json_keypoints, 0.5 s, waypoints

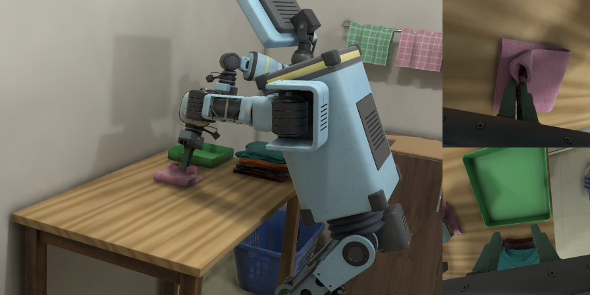R 504 -343 983, 1 17 -98, -1 -98 -17, 46. L 507 -57 841, 0 38 -92, 4 92 38, 5. Base. Camera -375 1755 1461, 37 -89 -26, -91 -40 8
{"right": {"points": [503.0, -364.2, 1101.3, 504.1, -311.1, 988.8, 503.6, -375.8, 977.4]}, "left": {"points": [506.4, -102.3, 951.5, 507.0, -45.2, 845.2, 506.1, -67.9, 835.9]}, "base": [0.0, 0.0, 0.000]}

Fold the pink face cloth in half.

{"right": {"points": [503.1, -364.1, 1101.0, 504.2, -311.0, 988.5, 503.7, -375.7, 977.1]}, "left": {"points": [500.4, -104.3, 953.8, 500.8, -50.1, 846.3, 499.5, -68.6, 838.8]}, "base": [-0.2, -0.2, 0.000]}
